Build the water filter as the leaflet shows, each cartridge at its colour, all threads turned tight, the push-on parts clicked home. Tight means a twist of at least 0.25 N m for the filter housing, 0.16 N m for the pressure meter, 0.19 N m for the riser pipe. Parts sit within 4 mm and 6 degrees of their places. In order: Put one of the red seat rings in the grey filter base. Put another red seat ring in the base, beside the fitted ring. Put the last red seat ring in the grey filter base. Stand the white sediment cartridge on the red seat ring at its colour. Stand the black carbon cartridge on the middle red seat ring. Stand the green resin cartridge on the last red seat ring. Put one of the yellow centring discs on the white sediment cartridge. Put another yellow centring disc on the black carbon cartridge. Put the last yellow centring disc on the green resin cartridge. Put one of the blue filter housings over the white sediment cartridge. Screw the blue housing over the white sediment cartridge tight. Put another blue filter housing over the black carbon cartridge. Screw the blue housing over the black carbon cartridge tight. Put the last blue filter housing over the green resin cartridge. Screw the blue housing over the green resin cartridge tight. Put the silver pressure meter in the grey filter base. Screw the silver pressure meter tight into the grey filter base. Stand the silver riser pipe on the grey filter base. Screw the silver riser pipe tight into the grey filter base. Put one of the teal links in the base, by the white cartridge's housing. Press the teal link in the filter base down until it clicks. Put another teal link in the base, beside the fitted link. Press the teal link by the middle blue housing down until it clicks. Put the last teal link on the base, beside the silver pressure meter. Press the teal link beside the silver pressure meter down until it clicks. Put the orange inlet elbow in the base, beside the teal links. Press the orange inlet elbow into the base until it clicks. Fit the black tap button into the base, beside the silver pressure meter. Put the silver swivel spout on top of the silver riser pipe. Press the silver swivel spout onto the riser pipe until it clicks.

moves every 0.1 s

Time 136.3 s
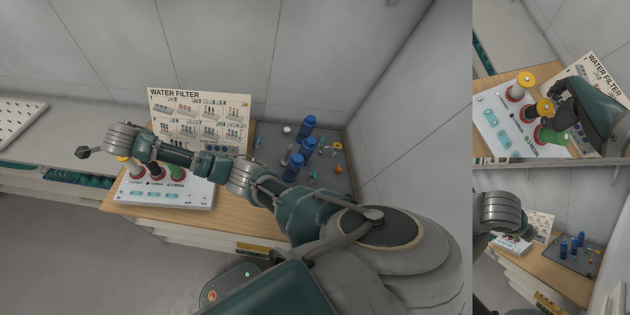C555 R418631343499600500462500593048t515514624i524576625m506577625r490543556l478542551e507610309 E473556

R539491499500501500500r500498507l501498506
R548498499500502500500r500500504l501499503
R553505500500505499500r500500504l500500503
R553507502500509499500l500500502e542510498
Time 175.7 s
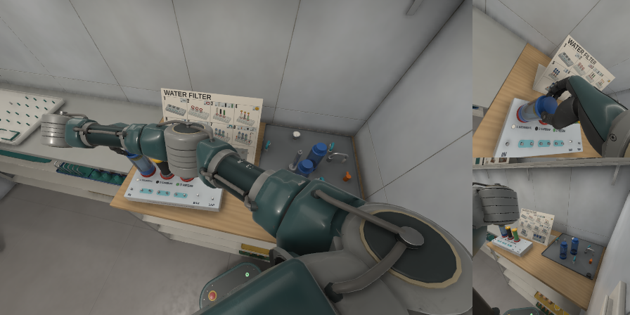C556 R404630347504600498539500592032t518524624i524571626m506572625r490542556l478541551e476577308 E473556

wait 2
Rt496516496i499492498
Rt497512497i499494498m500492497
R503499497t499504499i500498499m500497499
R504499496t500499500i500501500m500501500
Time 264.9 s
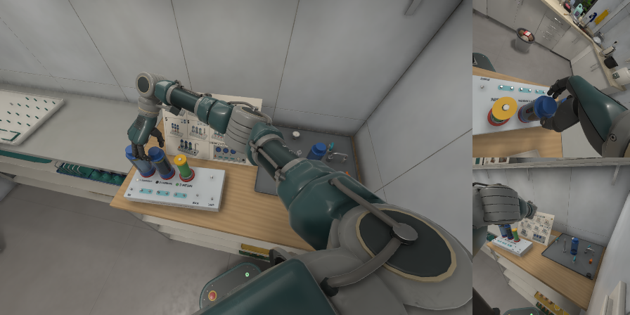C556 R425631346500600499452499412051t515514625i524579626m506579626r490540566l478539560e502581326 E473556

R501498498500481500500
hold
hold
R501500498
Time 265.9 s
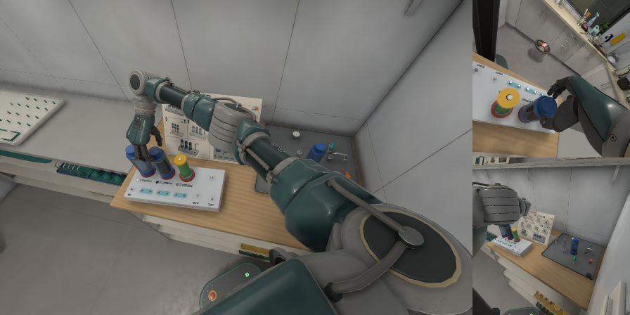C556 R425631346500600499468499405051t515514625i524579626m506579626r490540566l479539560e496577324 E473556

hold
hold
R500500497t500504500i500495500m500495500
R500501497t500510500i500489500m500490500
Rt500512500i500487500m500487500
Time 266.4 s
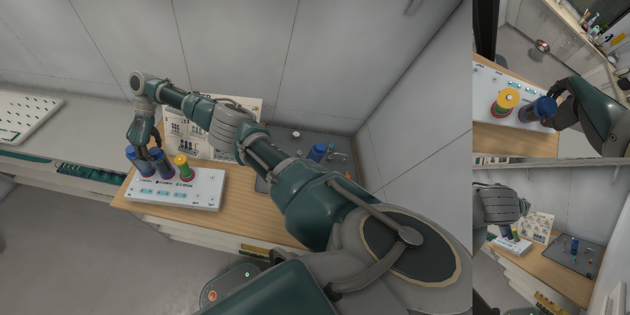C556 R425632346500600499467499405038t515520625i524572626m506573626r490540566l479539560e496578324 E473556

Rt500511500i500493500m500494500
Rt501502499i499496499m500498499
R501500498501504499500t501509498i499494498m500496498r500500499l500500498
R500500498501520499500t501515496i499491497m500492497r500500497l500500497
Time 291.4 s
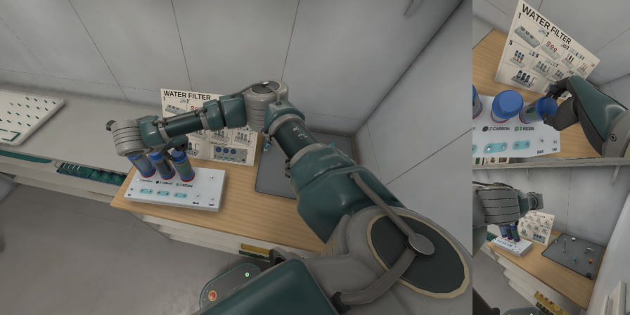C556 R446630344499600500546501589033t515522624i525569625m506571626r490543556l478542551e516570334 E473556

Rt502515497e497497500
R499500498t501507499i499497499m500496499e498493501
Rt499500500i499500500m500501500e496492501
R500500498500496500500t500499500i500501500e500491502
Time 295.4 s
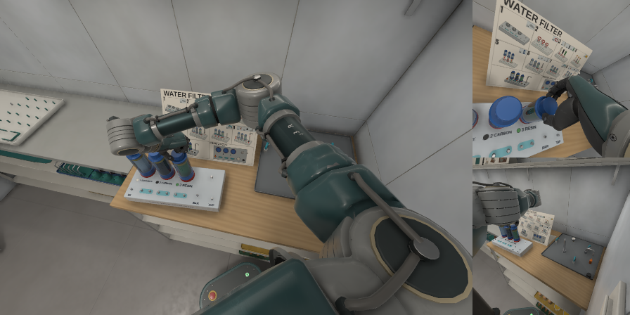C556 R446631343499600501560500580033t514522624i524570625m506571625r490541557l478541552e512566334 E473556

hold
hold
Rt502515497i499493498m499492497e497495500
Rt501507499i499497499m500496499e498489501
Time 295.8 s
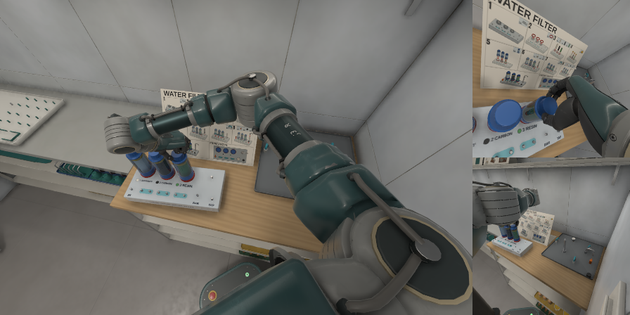C556 R446631343500600500567500574033t515522624i524570625m506571625r490543556l478542551e509565333 E473556

Rt499500500i500501500m500501500
R499499498499497500500t499499500e499491501
R499499498499481500500t499498500i500501500m500502500e508487504
R499499499500463500500t499498500i500501500m500502500
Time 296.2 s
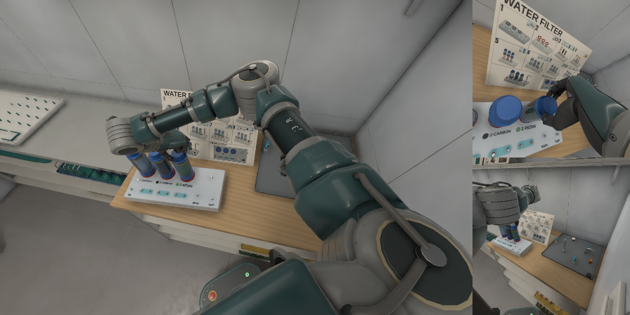C556 R446631343500600500554500584038t515520624i524573625m506573626r490543556l478542551e510561334 E473556

R499499499500452500500t500496500i500503500m500503500
R500500499500450500500t500494500i500507500m500507500r500500503l500498504
R500500499500449500500m500505500r500499504l500499503
R500499499500449500500r500496505l501498506
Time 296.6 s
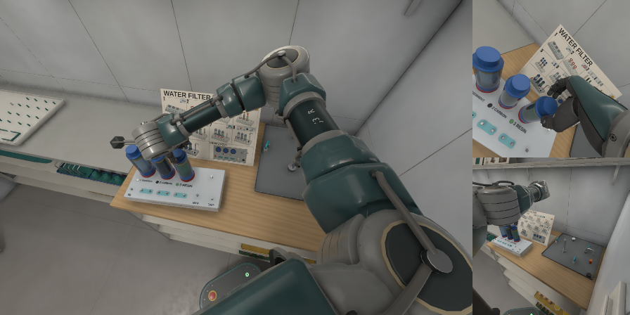C556 R446631343501600500496500600048t515515624i524578625m506579626r490543558l478540553e524555338 E473556

R499499499500450500500r500498505e543490503
R500499499500450501500r500500504l500500503
R500499498500450501500r500501503l500500502
R501500498500451500500r500500502l500500502
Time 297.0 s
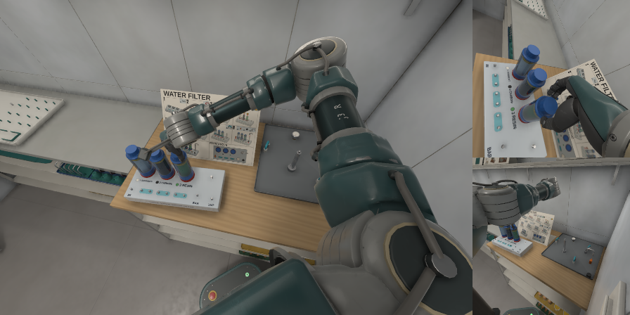C556 R446631343501600500433501574050t515514624i524580625m506579626r490541564l478540558e539552338 E473556

R500500498500456500500r500500502
R499500499500462501500r500500502e503472498
R499499499499468501500r500500501
R498497500500480501500
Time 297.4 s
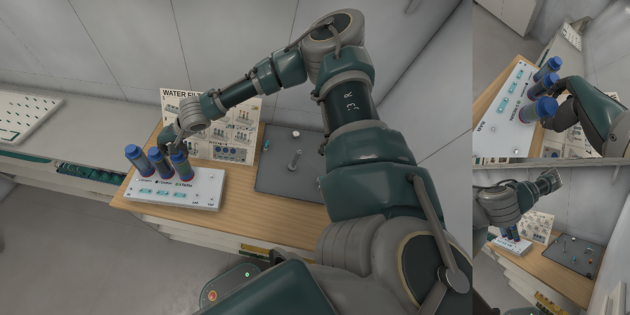C556 R446630342501600500404501527050t515514624i524580625m506579626r490541566l478539559e542542338 E473556

R499498500
hold
hold
hold
hold
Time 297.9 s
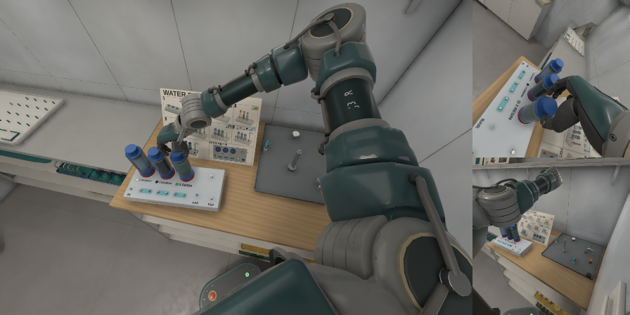C556 R446630343500600500402500521050t515514624i524580625m506579626r490541566l478539559e541540337 E473556

Rt500503500i499497500m500497500
R500500497t500509500i499491500m500491500
Rt500512500i500488500m500487500
Rt500511500i500489500m500492500
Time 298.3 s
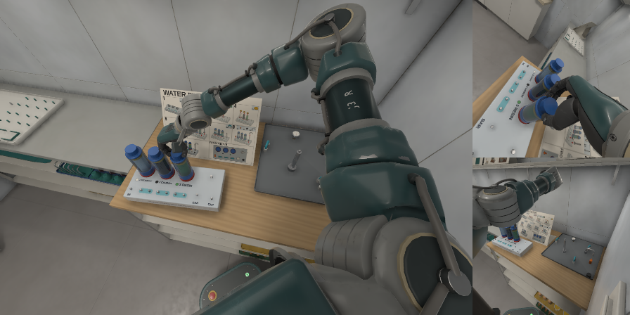C556 R446630343500600500402500521035t515521625i524570626m506572626r490541566l478539559e541540337 E473556

Rt500498500i500495500m500499499
R500500498500503500500t501503499i499498499m500496498
R500501498500515499500t501511497i499496498m500493497r500500498l501500498e509523502
R500501498500528499500t502518496i499493498m500490497r500500497e514541502
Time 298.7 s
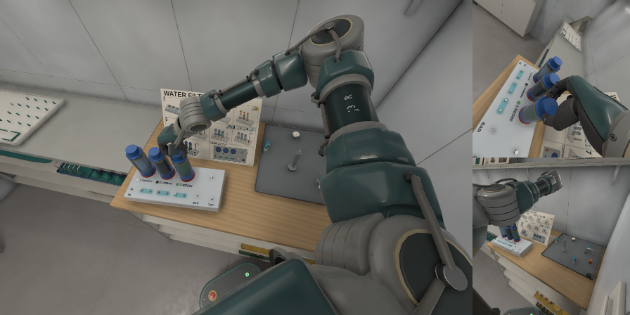C556 R446631342501600500404501528034t514521624i523569625m506571625r490541565l478539559e543544338 E473556

R500500500500538500500t503518496l501501497
R500500500501545501500r500500497
R499500500501550500500t502515497i499492498m499489497r500500497l501500498e477517502
R499500500500552500500l500500498
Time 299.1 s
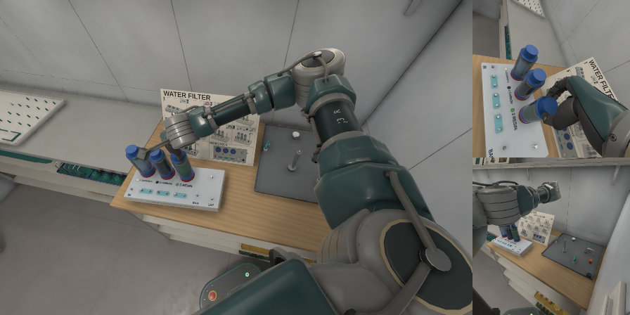C556 R446631343500600499442500582033t515522624i524569625m507571626r490541561l479540555e541556338 E473556

R499500500500552500500r500500497l500500498
R500500500500552500500e458513498
R500500499501552500500t501516496m500491497r500501497l500501498e455507496
R500499499501552499500
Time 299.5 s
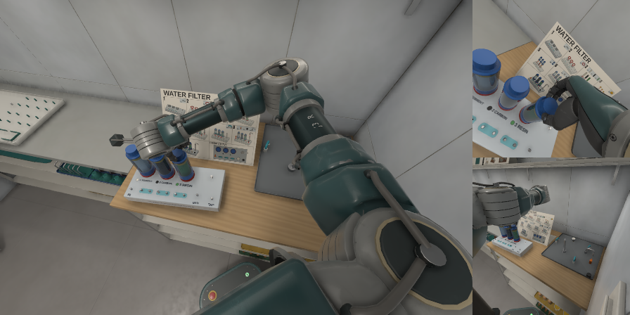C556 R446631343499600499502501600033t515522624i524569625m506571625r490541559l479540553e525561337 E473556

R500500499500552499500t500512498i499495499m500493498r500501498l500501498e459512491
R500500498500552500500t501513498m499492498r500501498l500501498e460506490
R500499498500544500500t501512498e466501491
R500499497500526499500t501514497i499494499r499501499
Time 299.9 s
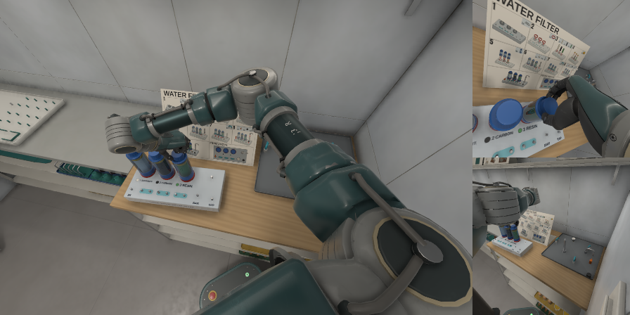C556 R446631344500600500569500573033t515522624i524569625m506571626r490542556l478542551e510564334 E473556

Rt501515497i499493499m500490497r499501499
Rt501516496i499492498
hold
R500499498500500500500
hold
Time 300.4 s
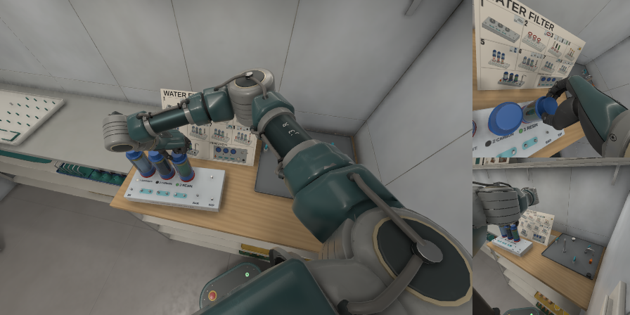C556 R446631343500600500572500570033t516522624i524569625m507571626r490543556l478542551e508564333 E473556

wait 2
Rt500515497
Rt500507499i499496500m500495499
R499500497500498500500t500499500i500501500m500500501
Rm500501500
R499500498500495500500t500498500i500501500m500502500
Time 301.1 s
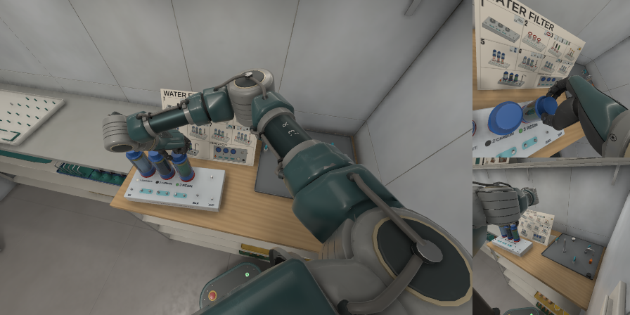C556 R446631343500600500571500570036t516521624i524572626m507573626r490543556l478542551e508564333 E473556

R500500498500480500500t500498500i500502500m500502499
R500500499500462501500t500497500i500503500m500503500
R500499499500451501500t499494500i499508499m500507499r500499502l500499501e531483510
R500499499500449500500m500505499r500498506l501498505
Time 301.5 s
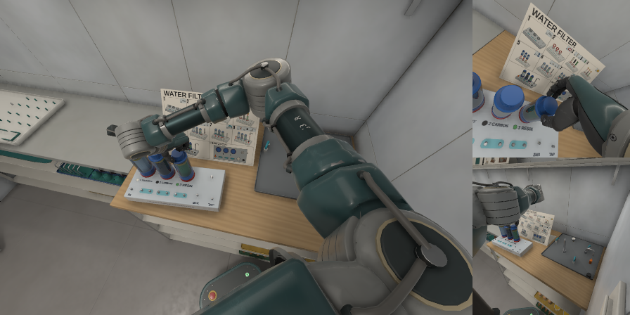C556 R446631343500600500527500596046t515517624i524577625m507578626r490542557l478541551e516560336 E473556

R500499499501449500500i500504500r500499504l500498504e539481508
R500500498500450500500r500499507l501498506
R499499498500450500500
R499499498500450500500r500499505l501500504e541487502
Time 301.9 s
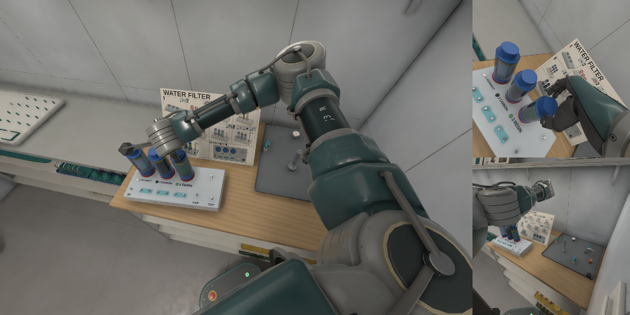C556 R446631343501600500467501594050t515514624i524580625m507580625r490540564l479539558e531554338 E473556

R500499498500449500500r500500502l500500502
R500499498500450500500e530485498
R500500498500454501500
R499499498499458501500e505473498
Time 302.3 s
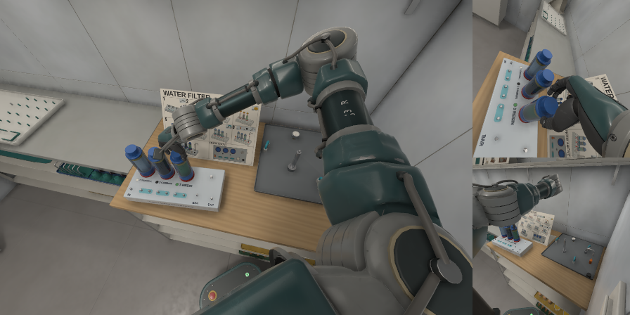C556 R446631342501600500411501547050t515514624i524579625m507580625r490540566l478539559e542548338 E473556

R499499498499468501500e495469498
R498497500500483501500
hold
hold
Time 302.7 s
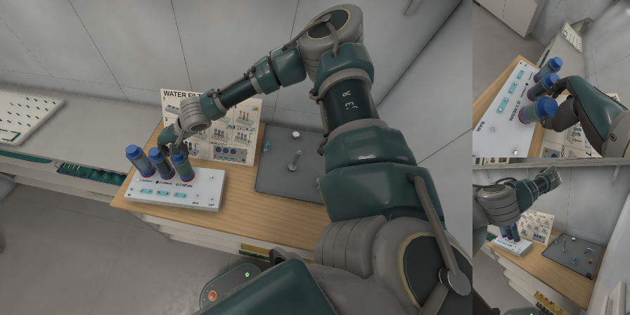C556 R446631343500600500403500526050t515514624i524579625m507580625r490540566l478539559e541540338 E473556

R500500499500500500500
hold
R499500498
Rt500502500i499497500m499498500
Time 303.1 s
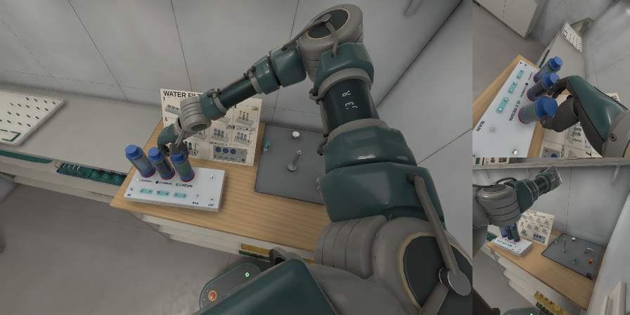C556 R446631343500600500403500526050t515514624i524579625m507580625r490540566l478539559e540540338 E473556

Rt500508500i499492500m499492500
Rt500512500i500488500m500488500e503505500
Rt500511500i500489500m500488500
Rt500502500i500499500m500500499e504511501
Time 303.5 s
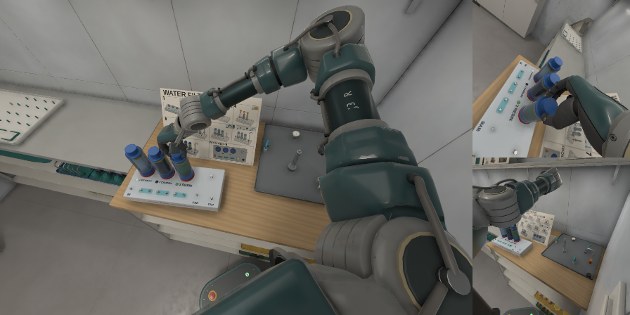C556 R446630343500600500403500526034t515521625i524569626m506571626r490540566l478539559e541541338 E473556

Rt501508498i499499499m500499498r500500498l501501498
R500501499500503500500t501515496i499496498m500496497r500500497
R499501498500516500500t501516496i499494498m500494498l501501497e509527501
R499500499500533500500t501517496i499491498m500491498r500500497e510542500
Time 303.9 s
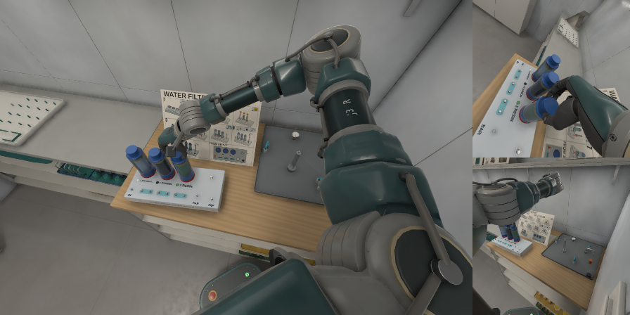C556 R446632343501600499406501533033t514523624i523570625m506572624r490540563l479540557e543547338 E473556

R499499500501546501500t503516496r500500497l500500498
R499499501501551500500l500500498
R499499501501552500500m499491498r500500497l500500498e469517501
R499499500501552500500l500501498
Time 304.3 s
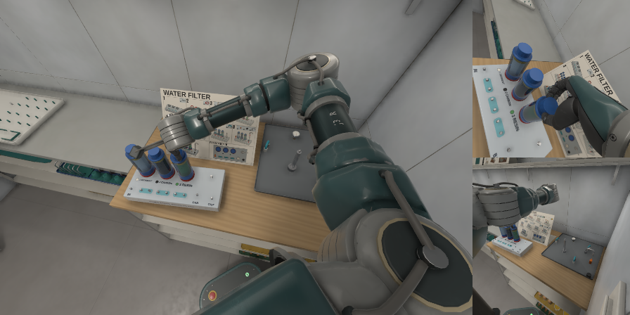C556 R446631343500600499453501588033t516522624i524569625m506571625r490540560l479540554e538559338 E473556

R500499500501552500500e458513498
R500499499500552500500t501517496r500501498l500501498e454509496
R500499499500552500500e454507494
R500499499500552500500
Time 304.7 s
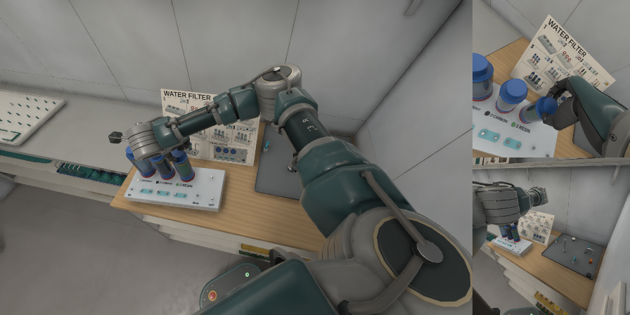C556 R446632343499600499523501597033t515522624i524569625m506571625r490541558l478541552e522563337 E473556

R500499498500551499500r500501498l500501499e458502491
R500499498500550499500e460491491
R500499498501537499500
R500498497500518500500r500502499
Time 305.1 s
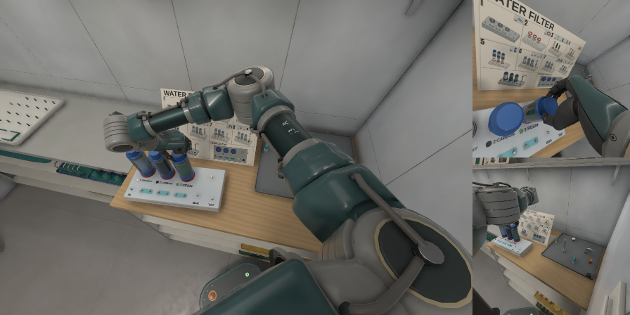C556 R446631343500600500574500568033t515523624i524569625m506571625r490542556l478542551e508563333 E473556

R500499497500505500500
R500499497500500500500
hold
Rt500511498i499495499m500495499
Rt500502500i500499500m500499500
R500499498t500499500i500501500m500501500
Rt500498500i500501500m500501500
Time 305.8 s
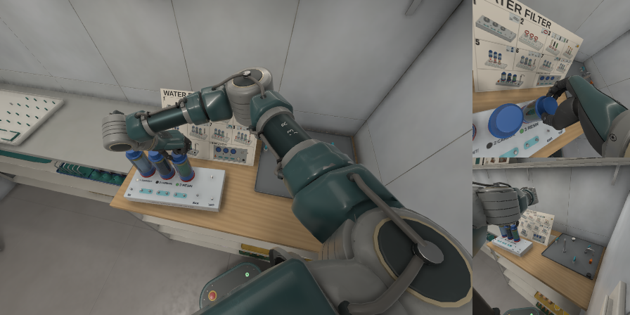C556 R446631343500600500575500567035t516522624i524571626m506573625r490543556l478542551e507563333 E473556

R500499498500493500500t500498500i500501500m500502500
R499499499500476500500t500498500i500502500m500502500e512490505
R499499499500459500500t499494500i499507500m500506500r500499502l500499501
R500499499500450500500i499507500r500496504l501497503e531481510
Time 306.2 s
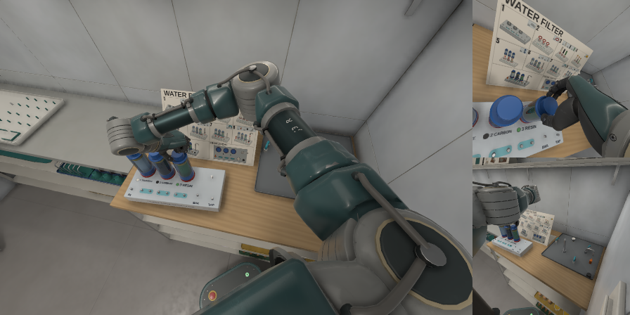C556 R446631343500600500552500585042t516519624i524574626m506576626r490543556l478542551e512560335 E473556

R500500499500448500500r500499505l500499503
R499499499500448500500r500499503l501499505e540483508
R499499498500448500500r500500506l501499504
R499499498500449500500l501499504e542486504
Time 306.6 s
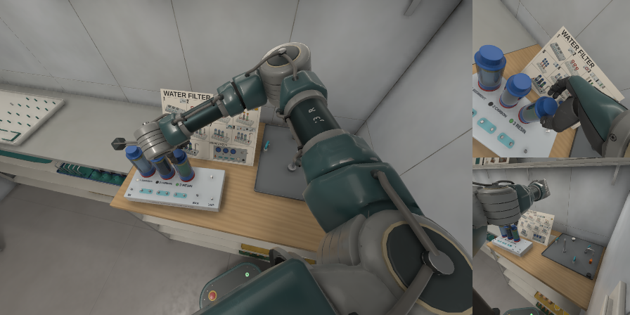C556 R446632343501600500492500600050t515515624i523580626m506580626r490541561l478540556e526554338 E473556

R500500498500449501500r500500504
R500500498500448501500l500500502
R500500498500449501500e528485498
R500499498500454500500
